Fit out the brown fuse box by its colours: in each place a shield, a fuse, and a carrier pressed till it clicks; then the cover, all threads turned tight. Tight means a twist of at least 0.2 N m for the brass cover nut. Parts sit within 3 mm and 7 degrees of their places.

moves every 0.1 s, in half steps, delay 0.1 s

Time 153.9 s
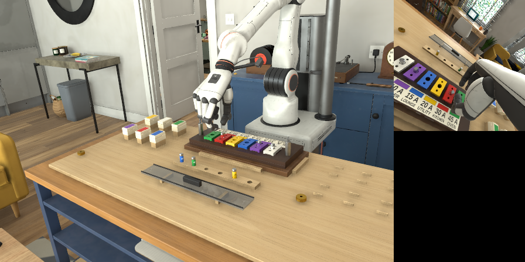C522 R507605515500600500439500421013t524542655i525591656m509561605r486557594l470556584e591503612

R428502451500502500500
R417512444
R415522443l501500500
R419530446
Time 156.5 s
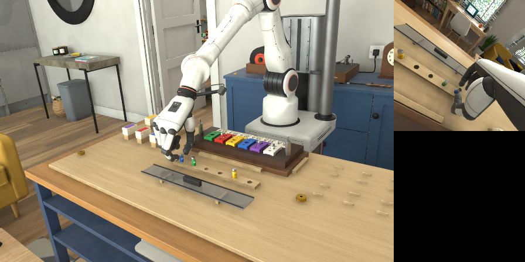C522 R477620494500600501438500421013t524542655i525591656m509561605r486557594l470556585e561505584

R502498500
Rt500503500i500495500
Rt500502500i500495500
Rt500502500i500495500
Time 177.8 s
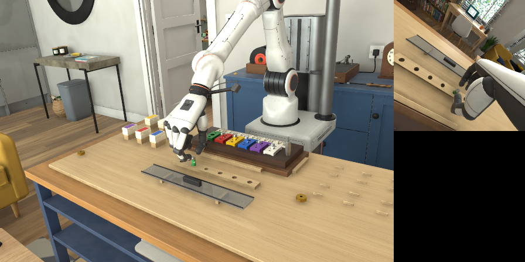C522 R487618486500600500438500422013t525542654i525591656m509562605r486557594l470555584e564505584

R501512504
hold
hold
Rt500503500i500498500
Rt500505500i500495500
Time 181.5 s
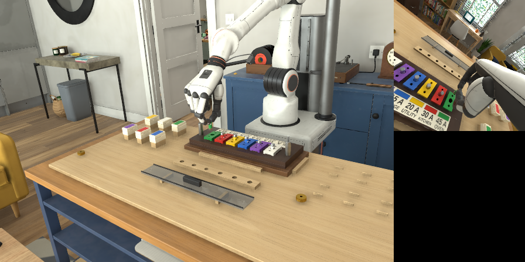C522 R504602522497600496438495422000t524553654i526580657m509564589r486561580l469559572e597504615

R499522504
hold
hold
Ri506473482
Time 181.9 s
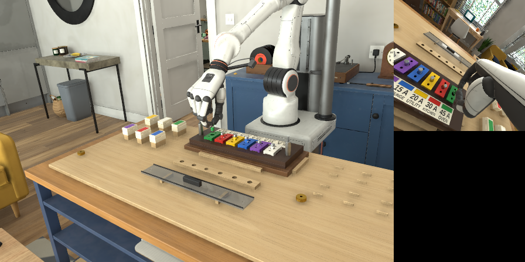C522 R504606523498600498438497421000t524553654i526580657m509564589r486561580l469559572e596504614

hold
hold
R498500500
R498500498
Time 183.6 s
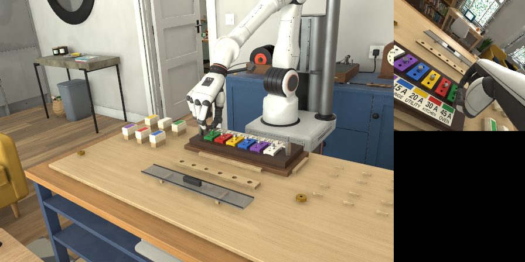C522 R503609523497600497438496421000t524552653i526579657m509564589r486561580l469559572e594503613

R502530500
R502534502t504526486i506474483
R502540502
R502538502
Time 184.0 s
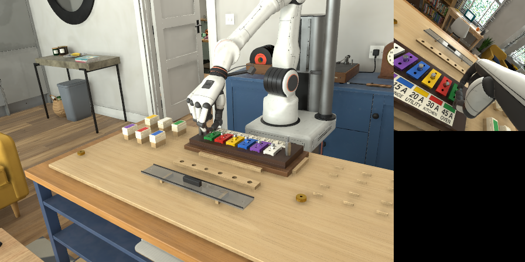C522 R503613523497600497438496421000t524552653i526579656m509564589r486561580l469559572e593503612

R502532502
hold
hold
R502514500t503520491i504480489
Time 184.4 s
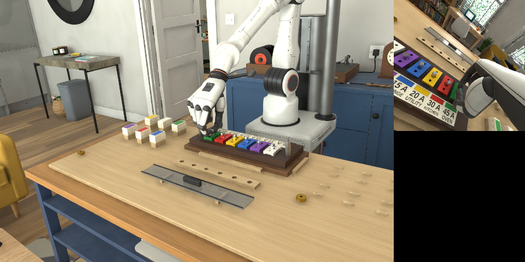C522 R503614523497600497438496421000t524552653i526579656m509564589r486561579l469559572e592503611

R502504500t501507498i501493497
R502502500t500499500i499500500
R502502500t500498500i500501500
R502498500t500498500i500502500
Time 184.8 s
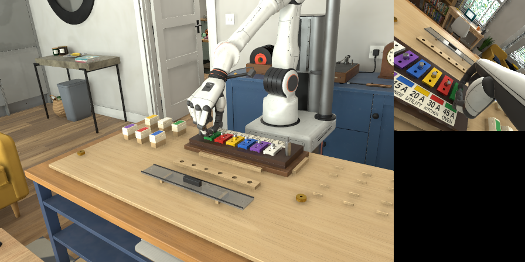C522 R503614523498600498438497421001t524550653i526581657m509564589r486561580l469559572e592503611

R500492502t500498500i500502500
R498482502t500494501i499507500m500499502r500499502l500499502
R495472503t500491501i499510500m500499508r500500505l500499504
R493466507t500494501m500499508r500499506l501498504
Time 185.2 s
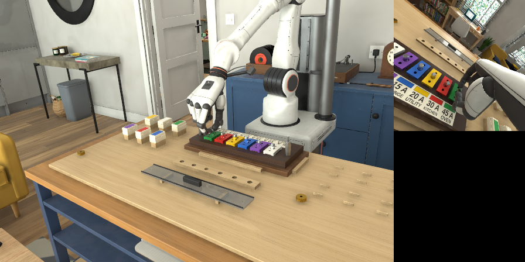C522 R503610523498600498438497421010t524544654i525588657m509563592r486561582l468558575e594503612

R488466510t500498501m499500509r500499504l501498507
R491480507m499499508r500496506l501498506
Rm500499507r500497507l500500504
R500500500m500500503r500498505l501500502
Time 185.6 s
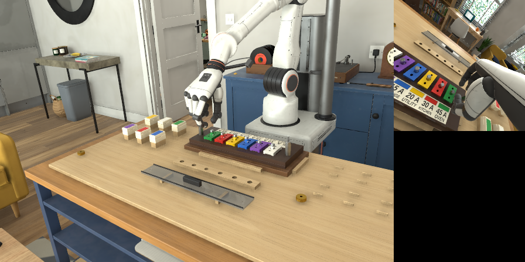C522 R501606524498600498438497421014t524542655i525592657m509562604r486557590l469556582e595503613

Ri500499500m500500502r500500503l501500502
R502498500t501503500i500497500r500500502l501499502
R511496492t501509500i501491500
R525496479t500505500i500495500
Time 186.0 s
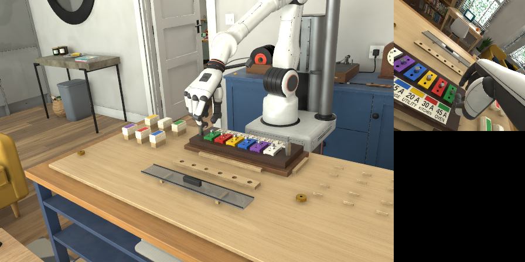C522 R503605523498600498438497421005t525547655i525586657m509562605r486557594l470555584e595503614

R545492466500500498500i501494500
R561490454t500501500i500496500
R571488443502498498500
R575488440t500503500
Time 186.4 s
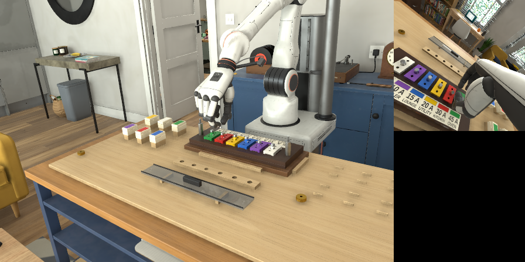C522 R515603514498600499439498421002t525549655i526583657m509562605r486557594l470555584e594504618

R573496442500500498500t500504498i501495498m500500499r500501499l500500499
R564506449501500496500t500501499i500499499m500500501r500501500l500500501
R548510462501500496500t500501500m500500501
R530508476r500500501
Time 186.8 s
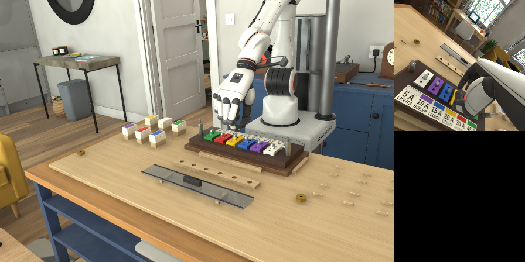C522 R529604502499600501439500421000t525551654i526581656m509561606r486558594l470555585e589503618

R516504490
hold
hold
Rt500503500i500498500
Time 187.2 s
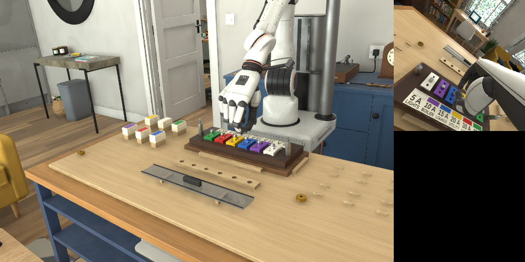C522 R531604501500600500439500421000t524552655i526581656m509562606r486557594l470555585e588503618

Rt500505500i501496501
Rt500505500i501496500
Rt500504500i501495500
R498502500t500499500i500498500
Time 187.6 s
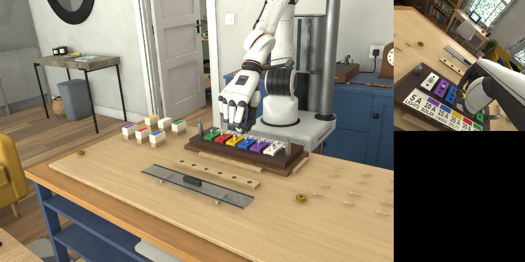C522 R531604501500600500439500421000t525557655i527577657m509561606r486557594l470555585e588503618

R500508500t501505497i501493497m500500498r500500498l501501498
R500516502t502515492i503485491m500500496r500500496l501501496
R500520502t504524486i505478485m500499495r500500496
R500522502t503520489i504481488m500500495r500500496l501501496
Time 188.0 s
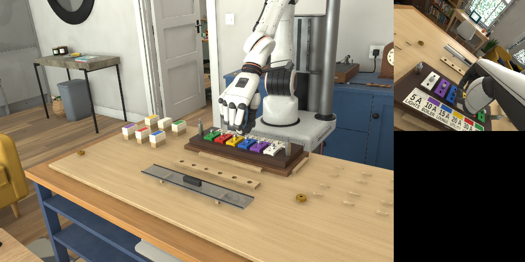C522 R531608501500600500439500421000t525559654i527574656m509561601r486557590l470556581e588503617

R500522502t502516491i503486491m500500495r500500496l501501496
R500522500t502511494i503490494m500500496r499500496
R500524502t502512494i502489494m500500496r499501496l500501497
R500530502t504522488i503481488m500500496r500501496l500501497
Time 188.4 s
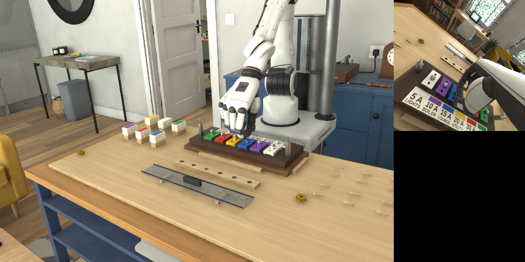C522 R531610501500600499439499421000t525558653i528573654m509561595r486558585l470558577e587502615

R499530504t504525485i503478485m500500496r500501496l500501497
Ri504478486m500500496r500501496l500501497
Rt505526486m500501497l500501497
Rm500502498r499502498
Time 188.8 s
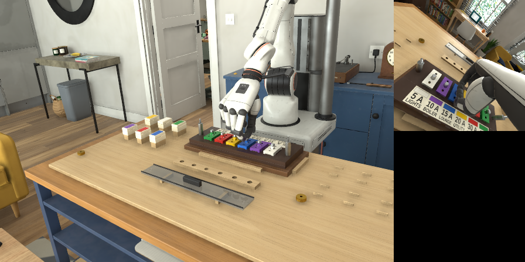C522 R531611501500600499439499421000t524559652i527573654m509562591r486559581l469559573e587502615

Rm500502498
R498520502r499502499
R498510502
R497500504t505525487
R495486505t504516491i503487492m500500503r500499502l501499502
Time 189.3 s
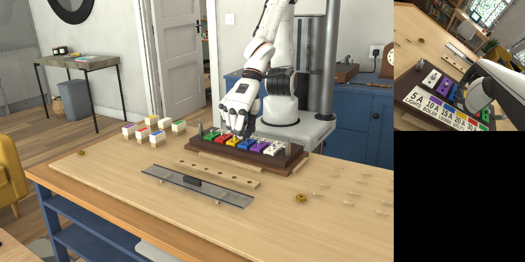C522 R531611502500600500439500421000t524559653i527573655m509564589r485561580l469559572e587503615

R493474505t502498499i500504499m500498510r500499505l501497507
R491470507t501485501i498516501m499500510r500497512l501498508
R489478508t500484502i498516502m499499512l501498509
Rr500499507
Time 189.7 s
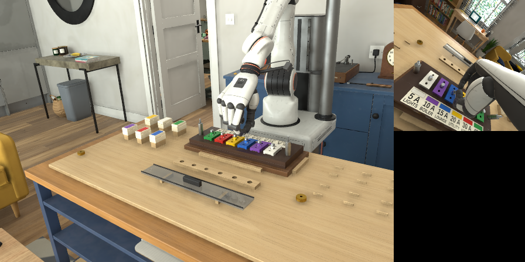C522 R529606503500600500439500421006t525547654i525587656m509562601r486557591l469556581e589503618

Rl501499503
hold
Rm500500501r500500501l500500501
R500498502
R500492502
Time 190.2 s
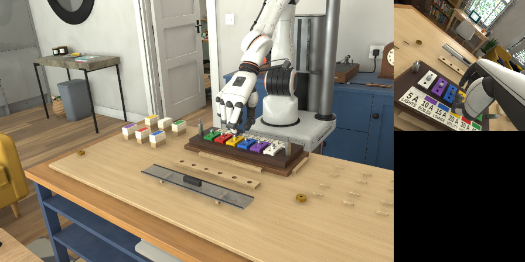C522 R529605503500600500439500421012t524543655i525591656m509561605r486557594l469555585e589503618

R500486502
R500484500
R500486500
hold
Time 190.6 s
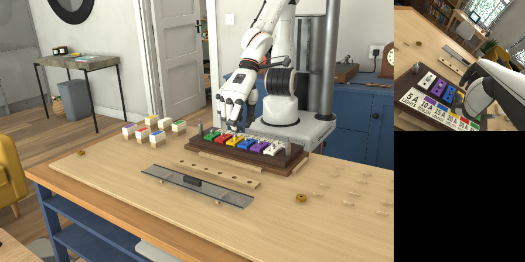C522 R529603503500600500439500421012t524543655i525591656m509561606r486557594l469555585e589503619

hold
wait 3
Rt500496505i499505507m500500506
Rt500481517i499523519m499507531
Rt500462522i502542521m497540561
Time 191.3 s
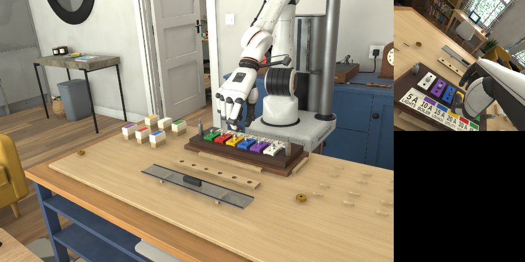C522 R529602503500600500439500421017t524540659i524595662m509561611r486557594l469555585e589503619

Rt499456514i505547510m498575560
Rt497463502i507526501m500569534
Ri507512498m504545508
Ri505504499m503519500
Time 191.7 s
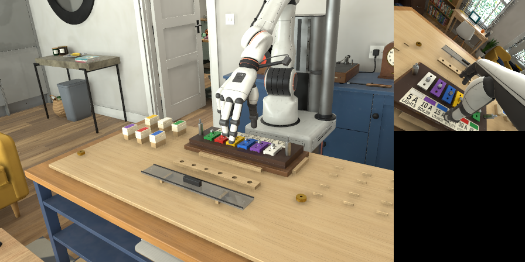C522 R529602503500600500439500421129t522489677i530643679m507636678r486557594l469555585e589503619

hold
hold
R488492512t500502501i500497501m500497500
R474486527t500508501i500490501m500491500
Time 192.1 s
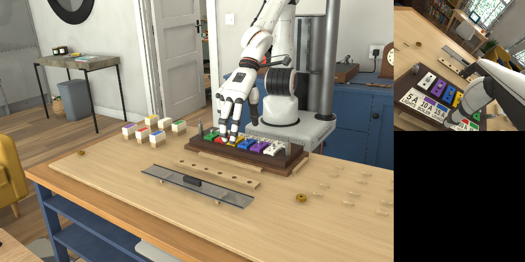C522 R528602503500600500439500421136t521485675i534648677m509649678r486557594l469555585e590504619

R455476544t500512501i500488501m500488500
R441470556t500513501i500490499m500488500
R432464565i500491500m500488500
R429462571i500489500m500488500
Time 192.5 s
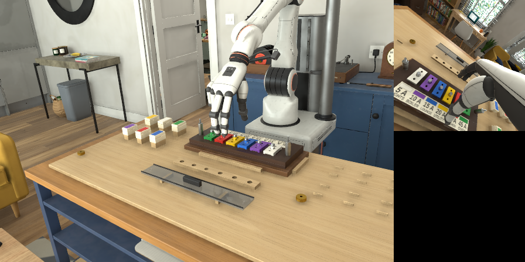C522 R518597513500600499439500421115t521498677i533633678m509634678r486557594l469555585e597505621

R427462570i500489500m500488500
R425466572502502500500t500501498i500490500m500488500
R425476574t500508499i500489500m500489500
R423488574t500511500i500496500m500495500
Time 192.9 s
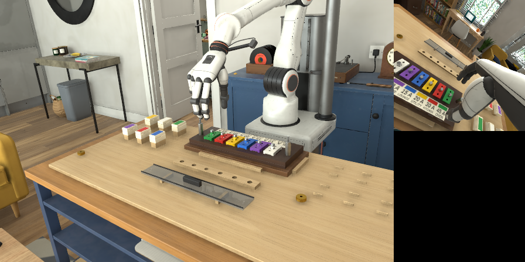C522 R500589531501600499438499421091t521504677i533617678m509616678r486557594l469555585e602505615

R423508574t500512500i500496500m500497500
R425524574t500512500
R427538570i500493499m500494499r500500498l501500499
R430546569t500500499i500499500m500499500r500499500l501500500
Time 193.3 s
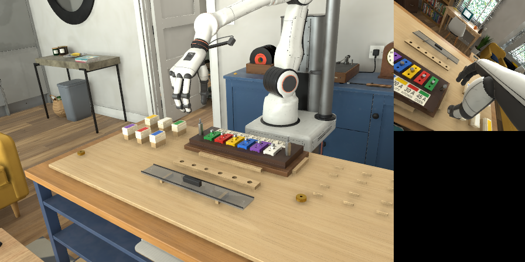C522 R486591544501600499438499421075t521518677i533614678m509613678r486557594l469555585e595503607

R437552562t500502500i500499500m500499500
R448550551t500501500i500502500m500503500r500500501
R469546532m500502500
R488536512
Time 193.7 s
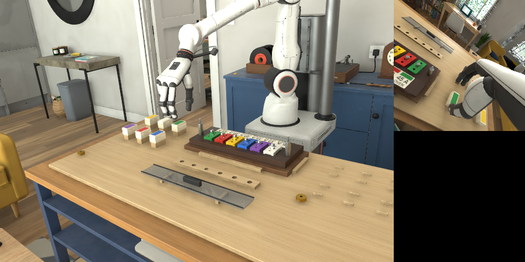C522 R473602557501600499438500421071t521519676i533612678m509612678r486557594l470555585e584501603

R500520502
hold
hold
Rt500502500i500498500m500498500
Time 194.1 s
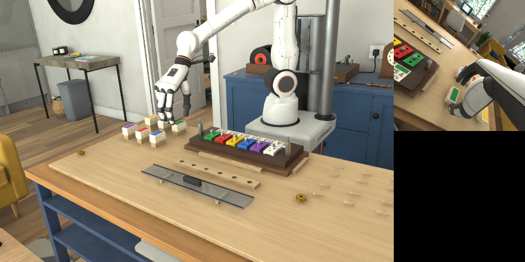C522 R473606558500600500438500422072t521520676i533613678m509613678r486557594l470555585e583501602

Rt500507500i500497500m500497500r500500498l500500499
Rt500502500i500499500m500498500r500500499l501500500
Rl501500500
Rr500500501l500500501
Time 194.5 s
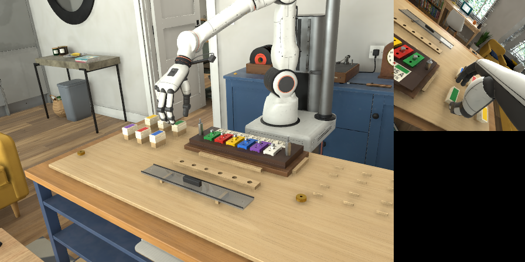C522 R473606557500600500438500422068t521522676i533611678m509611678r486557594l470555585e583501602

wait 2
R498510502
R498522502
R498526502
R500524500
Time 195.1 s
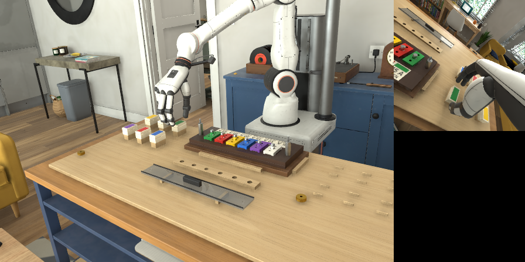C522 R472609558500600500438500422068t521522676i533611678m509611678r486557594l469555585e581501602

R500522500
R500518500
hold
hold
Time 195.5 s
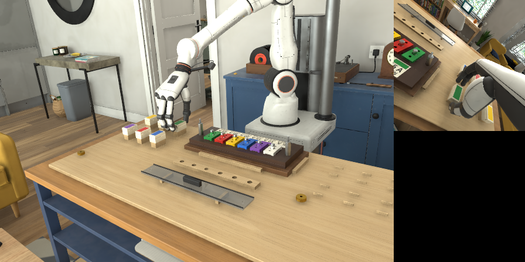C522 R472614558500600500438500422068t521522676i533611678m509611678r486557594l469555585e579501602

R500500500
R500500500500498500500t500505500i500495500m500495500
Rt500511500i500489500m500489500
Rt500512500i500488500m500488500
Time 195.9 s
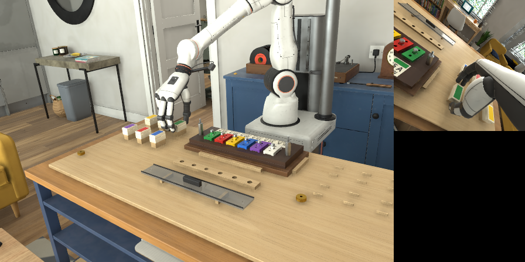C522 R472614558500600500439500421062t521525676i533608678m509608678r486557594l469555585e578501602

Rt500510500i500488500m500489500
Rt500504499i500500499m500499499r500500499l501500499
Rt501516496i499496498m500495497r500500496l501501497
Rt503528492i498491497m499490495l501501496
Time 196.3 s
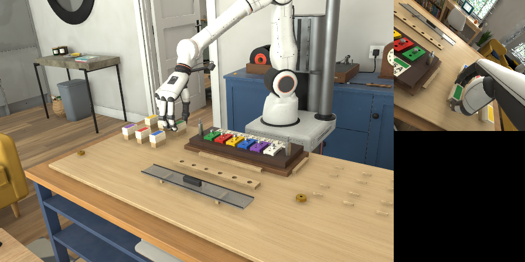C522 R472614558500600500439500421050t521529677i534601678m509601678r486557593l470555584e578501602

Rt503529493i499487498m499487496r500500496l501501496
Rt502530493i499485497m499485496r500500496l501501496
Rr500500496
Rr500501496l500501497
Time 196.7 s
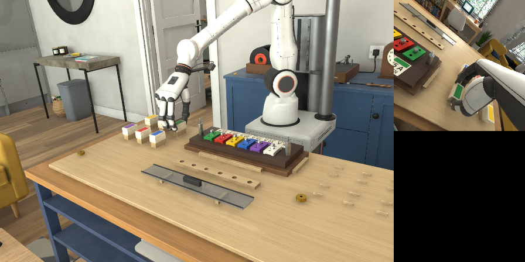C522 R472614558500600500439500421048t522531676i534601678m509600678r486557587l470557578e578501602

Rr500501496l500501497
hold
R500498500r500501496l500501497
R500494500
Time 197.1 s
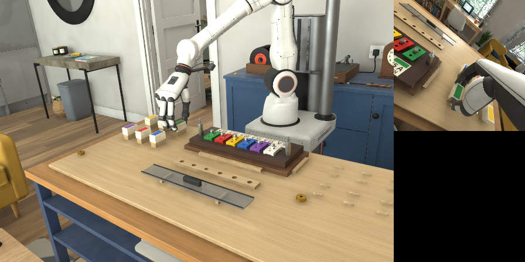C522 R472614558500600500439500421048t522531676i533601678m509600678r486558583l470558575e578501602

R500488500
R502484500r499502498l500501498
R502478500
R500468500
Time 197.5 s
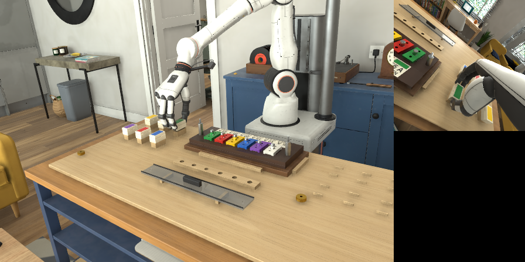C522 R472611558500600500439500421048t522531676i534601678m509600678r486559580l469560573e580501602

R505452493
R517436482
R533430466
R548432448
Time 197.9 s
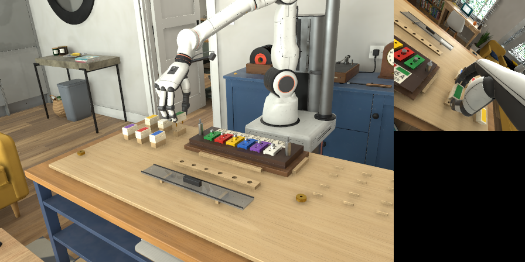C522 R476598554500600500439500421048t521531676i534601678m509600678r486560580l469560572e588502604

R557436437
R560438436
R562446432
R565462426
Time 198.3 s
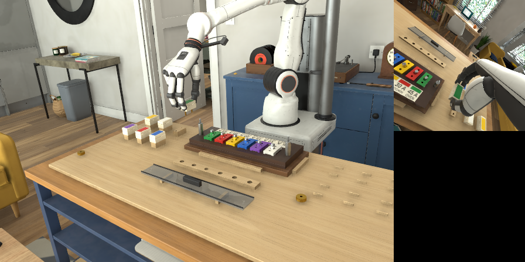C522 R487586541500600501438500421048t521531676i534601678m509600678r486560580l469560572e598503610

R565486424
R565512426
R553544441
R533572464
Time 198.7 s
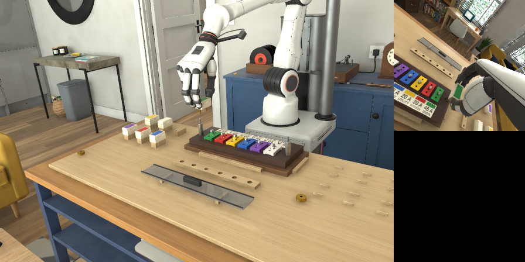C522 R501585525500600501439500421048t521531676i534601678m509600678r486560580l469560572e598504616

R514576486
R505560497
R500534502
hold
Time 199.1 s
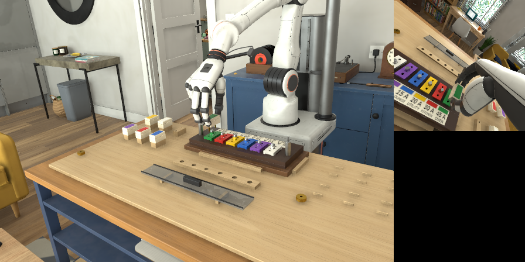C522 R504599522500600500439501421048t521531676i534601678m509600678r486560580l469560572e595503614

R500502502
hold
hold
R498506502
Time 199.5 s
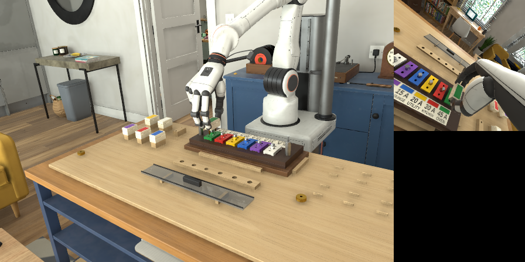C522 R504600522500600500439500421048t521531676i534601678m509600678r486560580l469560572e595503614

R497514504500498500500
R499516504
R500512502
R500508500
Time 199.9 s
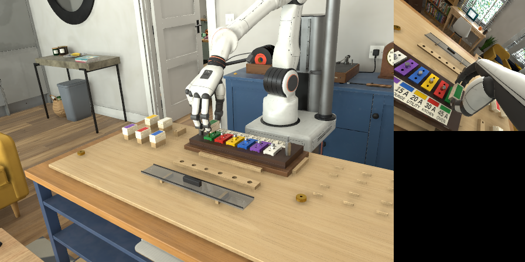C522 R504603522500600500439500420048t521531676i534601678m509600678r486560580l469560572e595503613

hold
hold
R500510500t502535490i498483496m500483494r500501500
R500518500t503543486i498478494m500479492
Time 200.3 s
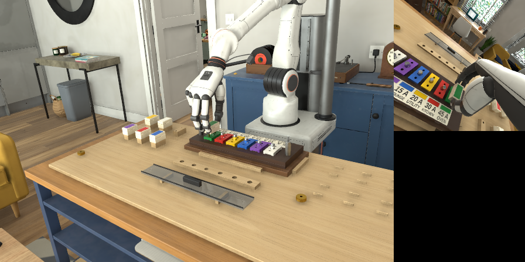C522 R504604522500600500439500420048t521531676i533601678m509600678r486560580l469560572e594503613

R502526502t503545485m499478492
R502530502m499478492
R500530500
R500536500t505545485
